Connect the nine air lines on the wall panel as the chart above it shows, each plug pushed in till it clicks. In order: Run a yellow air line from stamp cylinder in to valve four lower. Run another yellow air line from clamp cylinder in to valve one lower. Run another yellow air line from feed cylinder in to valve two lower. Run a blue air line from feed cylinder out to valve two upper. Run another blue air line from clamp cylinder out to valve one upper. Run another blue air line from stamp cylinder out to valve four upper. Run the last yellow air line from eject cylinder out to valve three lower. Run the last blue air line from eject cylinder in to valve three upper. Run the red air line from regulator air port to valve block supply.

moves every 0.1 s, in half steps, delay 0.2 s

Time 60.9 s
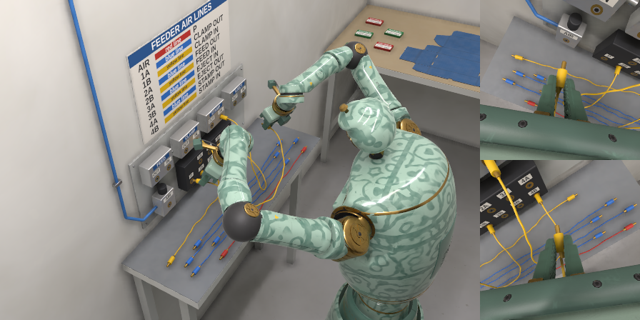C541 R512767597466585539576500566013e586715623 L463765529450584519534500594013e495720445

R414522452506476507500 L477484525503514508500
R419552471505478509500 L475494524503512508500
R432580496505484509500 L475504520504508506500
R449594514505488509500 L479510515502506505500
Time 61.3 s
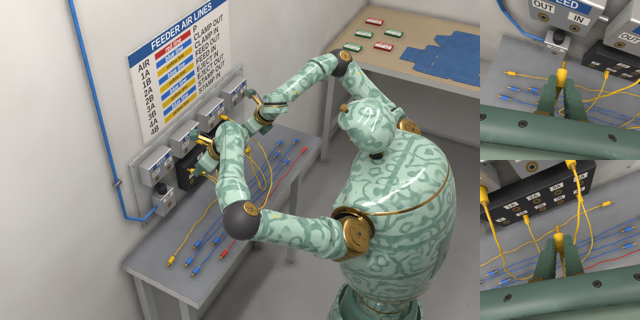C541 R494767584456582536562500578013e572717612 L459761534447581527545500589013e494720447

R459600522503492508500 L479514513502506505500
R463600526503494508500 L479514513502504505500
R465592527502494505500e481568514 L475518514503502503500
R469580522503494503500e482564508 L474518515502502501500
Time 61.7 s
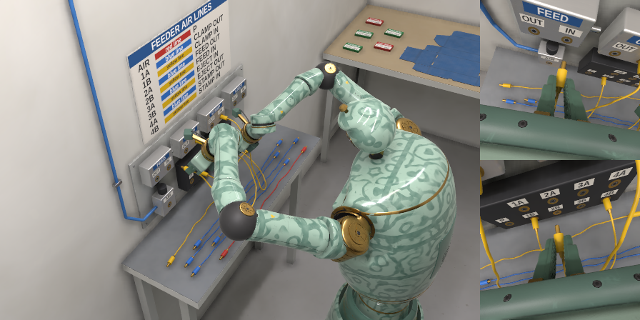C541 R481785585448579533554500584013e564729612 L453763538445578531550500587013e492723448

R475562520 L474518515
R481544514 L478516512
R493524508 L488510508
hold
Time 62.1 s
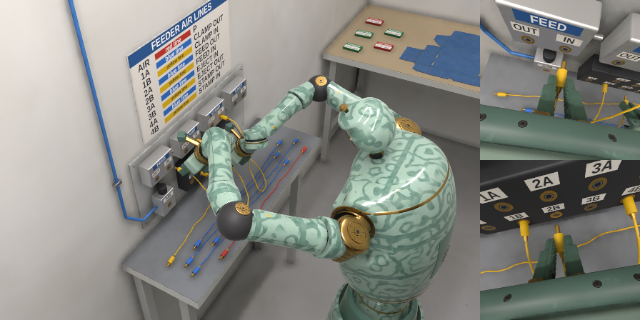C541 R474802589445577533551500586013e560741613 L448767541445577533551500586013e490726451

R502500501
hold
hold
hold
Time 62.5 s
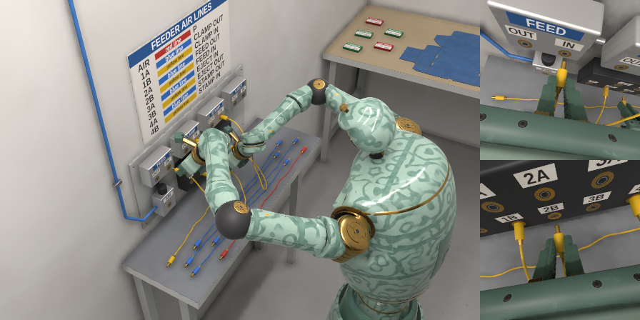C541 R473805590445577533551500586013e560743613 L446768542445577533551500586013e490726452

R493500506500502500500 L493500501501500503500
R485500509 L487500505502498505500
R484500508 L484500508
R485500509 L485498509
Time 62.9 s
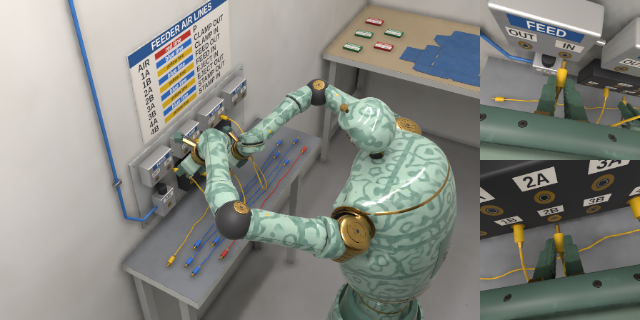C541 R472806591445577533552500585013e559744613 L445768543444576533551500586013e490727452

R485498509499500502500 L488498508
R486498507 L488500508
hold
L495500502
